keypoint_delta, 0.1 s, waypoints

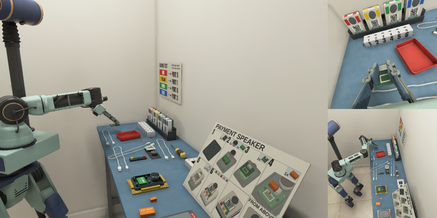R -337 440 1562, 67 69 29, 39 1 -92, 25. Base. Camera 1348, 0 22 98, 100 0 0

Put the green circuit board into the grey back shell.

R534480410510500478491499522 B500500500
